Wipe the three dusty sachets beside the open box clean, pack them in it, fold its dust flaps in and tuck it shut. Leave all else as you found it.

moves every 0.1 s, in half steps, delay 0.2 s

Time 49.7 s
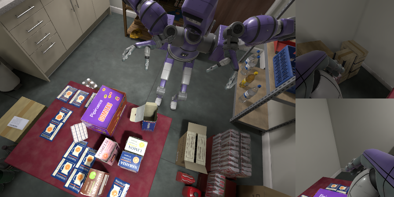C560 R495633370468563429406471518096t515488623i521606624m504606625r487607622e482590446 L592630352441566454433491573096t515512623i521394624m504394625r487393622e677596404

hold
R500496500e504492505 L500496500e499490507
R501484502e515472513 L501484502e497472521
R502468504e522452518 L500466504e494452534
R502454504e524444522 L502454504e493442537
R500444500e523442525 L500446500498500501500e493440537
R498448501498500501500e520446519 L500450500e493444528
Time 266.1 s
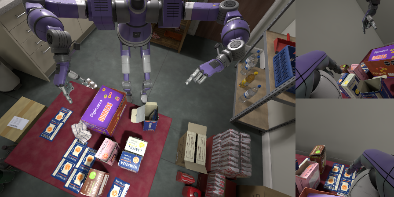C560 R430642333542589481460500408064t515493624i515600625m507544574r490540566e375602422 L566637351464591477577542548072t515512623i515395624m507456574r490460566e614603443

R505536557507474483500e483584544
R525532548505472482500e493578528 Le501502502
R538524542501470484500e501576515
R545514534497472484500e504568509
R543512526498476486500e506554504
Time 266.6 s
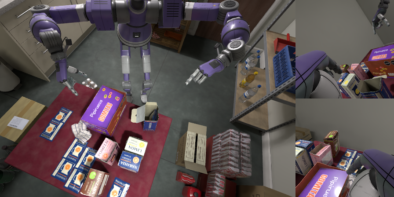C560 R430651348556583497481509402064t515493624i515600625m507544574r490540566e368623437 L566637351464591477577542548072t515512623i515395624m507456574r490460566e614603443

R536508520499480489500e506544499
R527502514498484492500e508530494
R514502506
R505500502499498498500
hold
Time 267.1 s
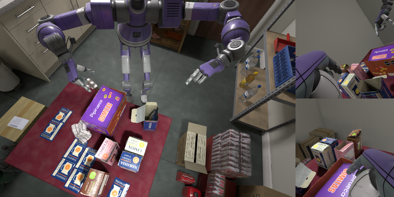C560 R439653354564577506500508400064t515493624i515600625m507544574r490540566e370637437 L566637350464591477577542548072t515512623i515395624m507456574r490460566e614603443

hold
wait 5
L503500501
L509500505501498497500
L519500511502494495500
L526500517504490494500
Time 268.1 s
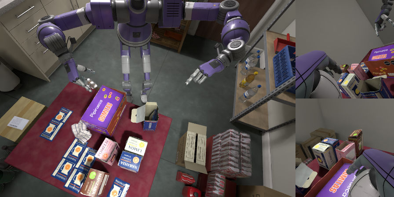C560 R440652354564576506500508400064t515493624i515600625m507544574r490540566e370637437 L566637351465591477577542549072t515512623i515395624m507456574r490460566e614603443

L533502522503488492500
L539504526504486489500
L545506529504484489500e508502545
L546506531504480489500e508506549
L544508532505478491500e508516549
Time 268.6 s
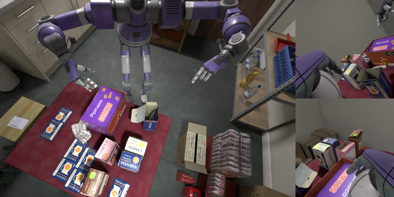C560 R440652354564576506500508400064t515493624i515600625m507544574r490540566e370637437 L575638356474594477574535557072t515512623i515395624m507456574r490460566e616604450

L540512532503478492500e508528549
L534514528502480495500e507532541
L524514522500480496500e505538538
L514514515499480498500e504546531
L502512508496482500500
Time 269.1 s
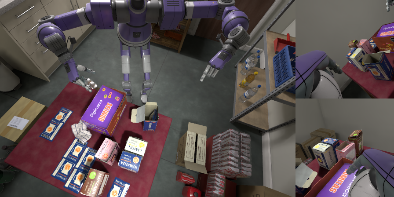C560 R440652355564576506500508400064t515493624i515600625m507544574r490540566e370637437 L586641364485595475563529572072t515512623i515395624m507456574r490460566e618609463

Re502500499 L490510503494484501500e502552513
Re500502500 L480506494493486503500e499554503
L469498486491490504500e498554492
L463494482488494503500e497550484
L458488482487496504500e496544482
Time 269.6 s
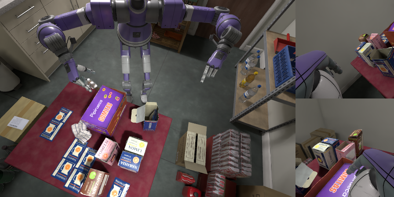C560 R440653355564576506500508400064t515493624i515600625m507544574r490540566e370637437 L584644364488594468551534579072t515512623i515395624m507456574r490460566e618623468

L458486482488496503500e496536478
L458482482488498503500e496530478
L461482483488500503500e495524476
L467484487490500503500e496522482
L473488491492500502500e497514484
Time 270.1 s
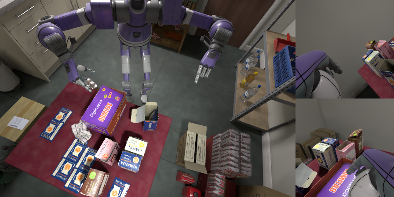C560 R440652355564576506500508400064t515493624i515600625m507544574r490540566e370637437 L574640359486590458548544576072t515512623i515395624m507456574r490460566e617633462

L482492495
L492496497
L499498498
hold
hold
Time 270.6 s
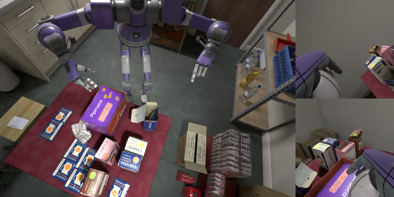C560 R440652355564576506500508400064t515493624i515600625m507544574r490540566e370637437 L569638357485587454547547574072t515512623i515395624m507456574r490460566e617636459

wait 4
R521500492
R540502485e500458471
R547502482e512498456
R550502478e526552448
R568504472e548578424
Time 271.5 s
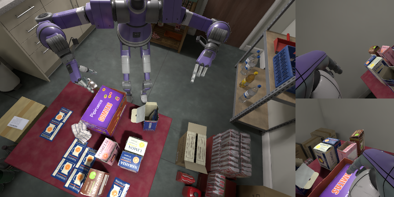C560 R444653353564576507501508400064t515493624i515600625m507544574r490540566e369632434 L569637357485587454547547574072t515512623i515395624m507456574r490460566e616636458

R588504467
R602504462
R602504462
R602502462
R602504462
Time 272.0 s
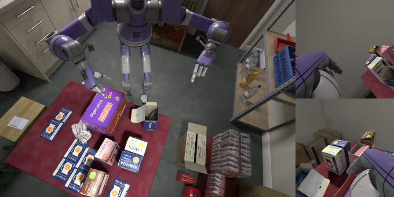C560 R463654345564576507501508400064t515493624i515600625m507544574r490540566e383649414 L569637357485587454547547574072t515512623i515395624m507456574r490460566e616636458

R599504461
R599504461
R602504462
R600506463
R594514466
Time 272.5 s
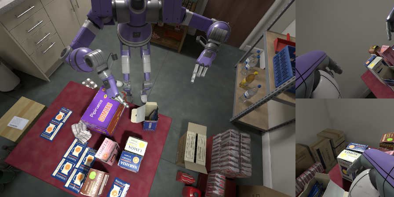C560 R489655335564576507501508400064t515493624i515600625m507544574r490540566e405655394 L569637357485587454547547574072t515512623i515395624m507456574r490460566e616636458

R588524471
R574540484
R559548494
R533540500
R511516499
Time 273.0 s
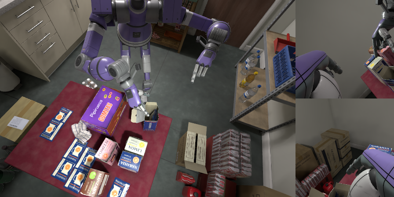C560 R514659327564577507501508400064t515493624i515600625m507544574r490540566e426657386 L569637357485587454547547574072t515512623i515395624m507456574r490460566e616636458

hold
hold
hold
hold
hold
hold
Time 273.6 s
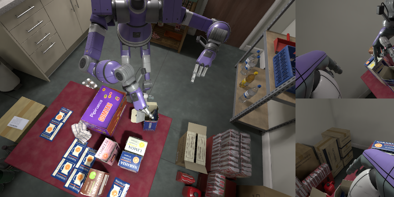C560 R518664327564576506500508400064t515493624i515600625m507544574r490540566e430659386 L569637357485587454547547574072t515512623i515395624m507456574r490460566e616636459

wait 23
R499512480512500501500
R500526462521498501500e517480485
R500540469518498500500
R498544487508500498500
R498530510
R497510521
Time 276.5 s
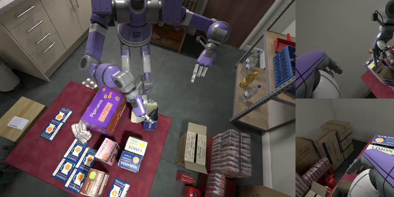C560 R518669322564576515501518402064t515493624i515600625m507544574r490540566e432657384 L569638357485587454547547574072t515512623i515395624m507456574r490460566e616636458

R500500529
R500500529
R499498529
R498502528
R500508522
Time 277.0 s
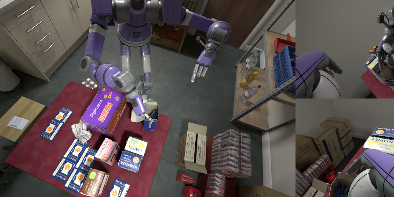C560 R518673327564575515501519402064t515493624i515601625m507544574r490540566e430661387 L569637357485587454547547574072t515512623i515395624m507456574r490460566e616636458

R502514517
R501512511
R500506504498500501500
R501496502487500500500
R499490503473500500500
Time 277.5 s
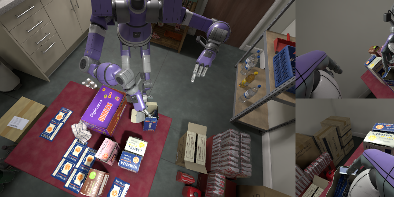C560 R518675333564575515501519402064t515493624i515601625m507544574r490540566e428663389 L569637357485587454547547574072t515512623i515395624m507456574r490460566e616636458

R498488505467500500500
R501488506464500499500
R501488506464500499500e482514518
R501492506469500500500e484512517
R501502502479500499500
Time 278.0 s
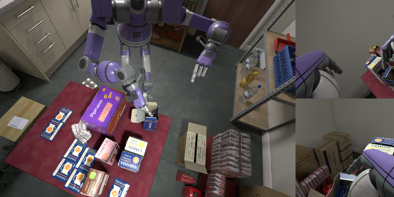C560 R518673333564577498501496400064t515493624i515601625m507544574r490540566e425667393 L569637357485587454547547574072t515512623i515395624m507456574r490460566e616636458

R502512495
R500510482
R499504476
R500498471
R500498469
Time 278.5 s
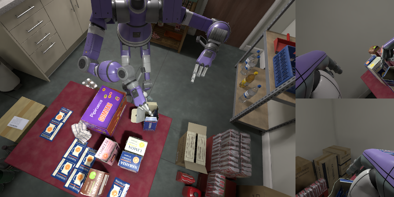C560 R518673332564575486501481402064t515493624i515601625m507544574r490540566e423669395 L569637357485587454547547574072t515512623i515395624m507456574r490460566e616636459

R501498471
R500500473
R500508478
R499516485
R499514494
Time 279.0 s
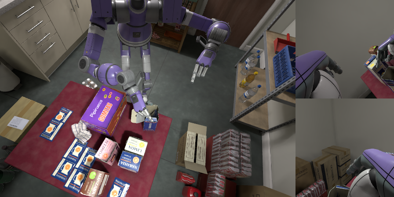C560 R518673324564575486501481402065t515493624i515601625m507544574r490540566e425667393 L569637357485587454547547574072t515512623i515395624m507456574r490460566e616636459

R499500498
R500468500
R500440500e499472479
R500452500
R500482500
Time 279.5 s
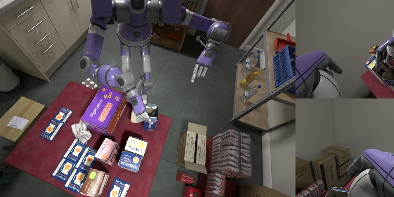C560 R518673322564575486501481402065t515493624i515601625m507544574r490540566e426666392 L569637357485587454547547574072t515512623i515395624m507456574r490460566e616636459

hold
hold
hold
hold
hold
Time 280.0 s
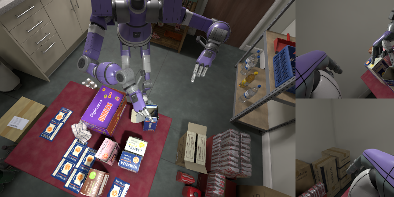C560 R518667322564575486501481402065t515493624i515601625m507544574r490540566e426663390 L569637357485587454547547574072t515512623i515395624m507456574r490460566e616636458

hold
hold
hold
hold
hold
